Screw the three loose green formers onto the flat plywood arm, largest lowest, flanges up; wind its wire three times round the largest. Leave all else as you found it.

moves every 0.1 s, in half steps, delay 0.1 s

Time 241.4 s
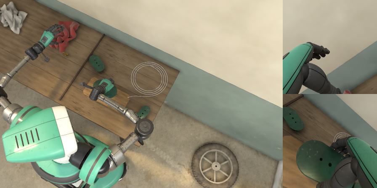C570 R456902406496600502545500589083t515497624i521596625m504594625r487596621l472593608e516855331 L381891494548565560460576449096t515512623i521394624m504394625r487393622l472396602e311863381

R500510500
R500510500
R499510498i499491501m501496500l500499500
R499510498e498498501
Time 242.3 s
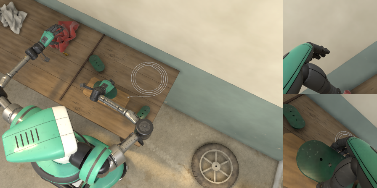C570 R456906406496600502545500589083t515497624i520596625m505594625r487596621l472593608e516856331 L381891494548565560460576449096t515512623i521394624m504394625r487393622l472396602e311863381

R500538500
R500552500
R500552500
R499544498
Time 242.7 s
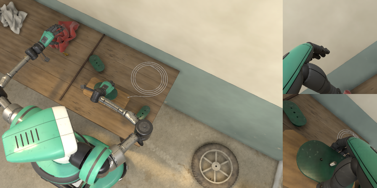C570 R456914406496600502545500589083t515497624i520596625m505594625r487596621l472593608e515861330 L381891494548565560460576449096t515512623i521394624m504394625r487393622l472396602e311863381

R499534498e497510500
R500524500t501516501m500497500
R500516500t501512501i500493501l500499501
R499508498t500504500i500498500m500499500r500499500l500500501
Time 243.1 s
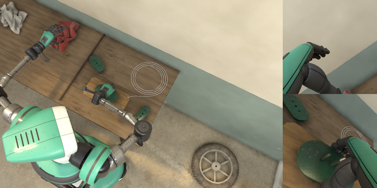C570 R456921406496600502545500589083t515497624i520596625m505594625r487596621l472593608e514863330 L381891494548565560460576449096t515512623i521394624m504394625r487393622l472396602e311863381

Rt499500500i500501500m500501500r500501500l500501500
R500500500t500499500i500501500m500502500r500502500l500502499
Rt500498500i500502500m500502500r500502500l500503499
Rt500498500i500502500m500503500r500503500l500503499
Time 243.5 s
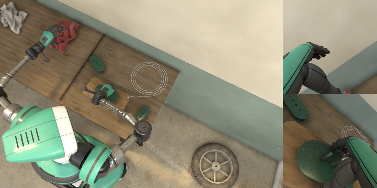C570 R456922406496600502545500589088t515494624i521598625m505596625r487598621l473593608e514863330 L381891494548565560460576449096t515512623i521394624m504394625r487393622l472396602e311863381

Rt500495500i500503501m500507500r500506500l500507497
Rt500494499i500504500m500510500r500508500l500508496
Ri500505499l500508496
Rl499506497
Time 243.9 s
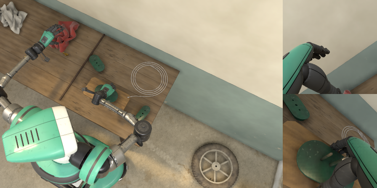C570 R456922406496600502545500589096t515488623i521602625m504605625r487606622l473601604e514863330 L381891494548565560460576449096t515512623i521394624m504394625r487393622l472396602e311863381

hold
hold
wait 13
R499478498 L511508506496494501500r500503500l500502501
R499452498 L522518513491488502500t500492502i500504501m500502500
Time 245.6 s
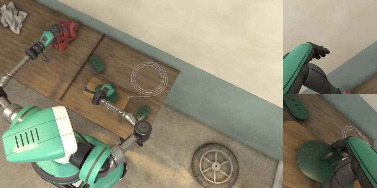C570 R456922406496600502545500589096t515488623i521605624m504606625r487606622l472604602e515863330 L381892494547565560460576449096t515512623i521394624m504394625r487393622l472396602e311863381

R502428499 L536530514484486506500t500498501i500502501r500502500l500501500
R506416500e508460503 L547540514478484508500t500489503i500506502m500505501l500500501
R520410498503500497500e517454493 L559548507472486511500t500502500i500499500m500501500l500501501
R541418496509498495500e530460474 L567556497469490514500i500499500l500501501
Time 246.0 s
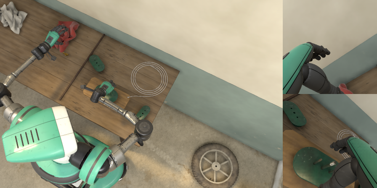C570 R457906406496600502545500589096t515488623i521605624m504606625r487606622l472604602e517855330 L389899497538575555463567435092t515505625i521399626m504397626r488396622l472397603e317866386

R571444493517498493500e545474448 L570554486469496516500l500501500
R594474489523496490500e553492424 L575554477469504516500l500499500
R606490490525496489500e554498410 L576544471472510517500
R606496490525496489500e546500407 L573538465473514518500
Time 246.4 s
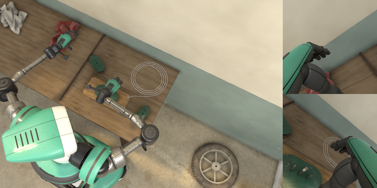C570 R473896405502599516543485589096t515488623i521605624m505606625r487606622l472604602e527852315 L404912493528589536457545422096t515509624i521397625m504396625r488396622l472399604e327865394

R606494490526496488500e539500402 L569526461473518518500
R604494488525496486500e530500404 L565520459475520517500
R606494490525496489500e522500406 L564520457479522516500
R604496491525496489500e514502410 L561528454479524516500
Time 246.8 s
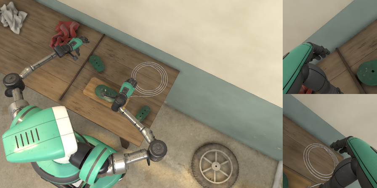C570 R496894404510593534538464585096t515488623i521605624m505606625r487606622l472604602e534852295 L418918484519597516441524423096t515509624i521397625m504396625r488396622l472398603e336865400

R606496490526496488500e508502416 L555534457482526516500
R606496490526496488500 L549536459483526514500
R607496492525496489500 L541536464486522512500
R605494493526496488500 L533528471489520509500
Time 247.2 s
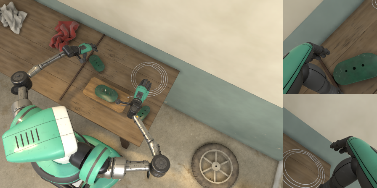C570 R519894402517584551531446578096t515488623i521605624m505606625r487606622l472604602e535852278 L430926474509600500426507433096t515509624i521397625m504396625r488396622l472398603e345867403

R604496491526496488500 L523522477492516507500
R598496491525496489500 L517514486495510504500
R588496492522496492500 L509508492497506503500
R574498494519496491500
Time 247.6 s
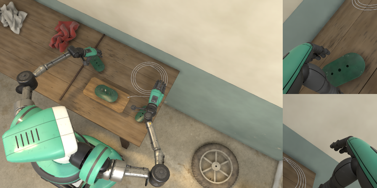C570 R541892401521572566524431568096t515488623i521605624m505607625r487606622l472604602e534854270 L434930470504600495419500441096t515509624i521397625m504396625r488396622l472398603e350868403

R556498494515498492500
R537498497509500495500
R520496498506500498500
hold
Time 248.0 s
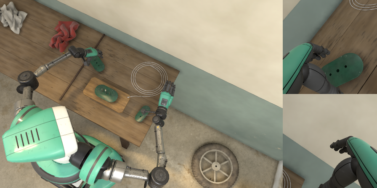C570 R552892400523565572520424562096t515488623i521605624m505607625r487606622l472604602e533856269 L434930469504600494419500442096t515509624i521397625m504396625r488396622l472398603e350868404

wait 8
R500500500
hold
hold
hold
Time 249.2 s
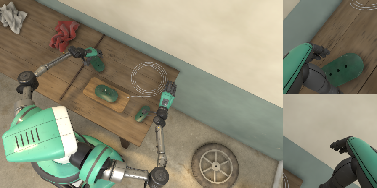C570 R552892400523564573520423561096t515488623i521605624m505607625r487606622l472604602e533856269 L434930469504600494419500441096t515509624i521397625m504396625r488396622l472398603e350868403

hold
L508512501
L516526500500502500500
L514538501
L508540501
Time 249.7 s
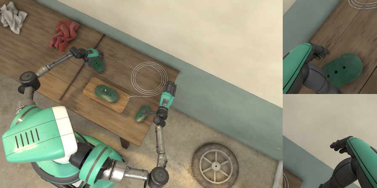C570 R552892400523564573520423561096t515488623i521605624m505607625r487606622l472604602e533856269 L437935470504600494418500442096t515509624i521397625m504396625r488396622l472398603e354870403

L502536499
L500526500
L498516501
hold
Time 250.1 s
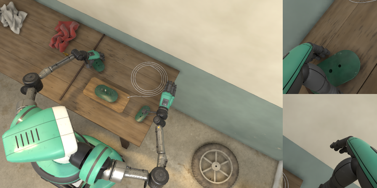C570 R552892400523564573520423561096t515488623i521605624m505607625r487606622l472604602e533856269 L437941470504600494418500442096t515509624i521397625m504396625r488396622l472398603e356873403

hold
Lt500496500i500503500m500503500r500503500
L499498498t500494500i500506500m500505500r500505500l500501501
Lt500494500i500506500m500505500r500505500
Lt500494500i500505500m500505500r500505500l500502501
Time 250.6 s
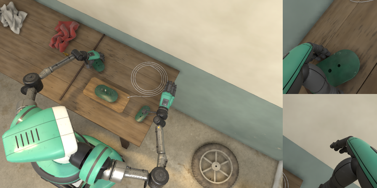C570 R552892400523564573520423561096t515488623i521605624m505607625r487606622l472604602e533856269 L437941470504600494418500442087t515504624i521403625m504401625r488400622l472398604e356873403

Lt500494500i500506500m500505500r500505500l500504502
Lt500493500i500506500m500505500r500505500l500504502
Lt500493500i500505500m500505500r500505500l500505502
Lt500493500i500506500m500505500r500505500l500505502
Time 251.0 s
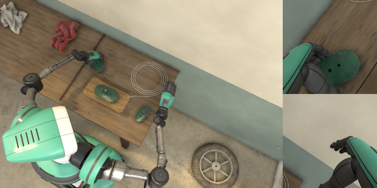C570 R552892400523564573520423561096t515488623i521605624m505607625r487606622l472604602e533856269 L437941470504600494418500442073t515496624i521410625m504407625r488407622l472404607e356873403

Lt500499500i500506500m500505500r500505500l500503501
Li500501500m500505500r500505500l500504502
Lm500505500r500505500l500509501
Li500499500m500505500r500501500
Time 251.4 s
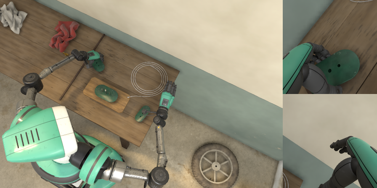C570 R552892400523564573520423561096t515488623i521605624m505607625r487606622l472604602e533856269 L437941470504600494418500442069t515497624i521411625m504413625r488412622l472412609e356873403

Lm500505500r500499500
Lm500501500l500498500
Lt499492501i500504501r500501500l501501500
Lt500486500i500507500m500501499
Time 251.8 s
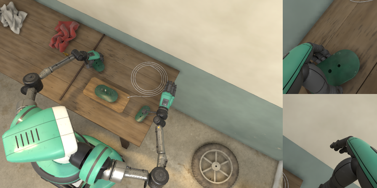C570 R552892400523564573520423561096t515488623i521605624m505607625r487606622l472604602e533856269 L437941470504600494418500442068t516496624i521411625m504414625r488411622l472414609e356873403

Lt500482500i500509500m500504499r500502500
Lm500505500r500502500l500503501
Lm500505500
Lr500502500
Ll500501500
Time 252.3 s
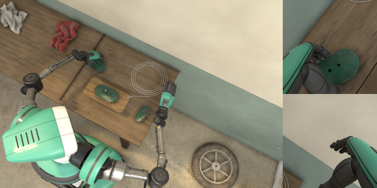C570 R552892400523564573520423561096t515488623i521605624m505607625r487606622l472604602e533856269 L437941470504600494418500442065t516494625i521413625m504415625r487412622l472415609e356873403

Lr500502500
hold
L500488500
L500466500l500503501
L500440500
L500420500
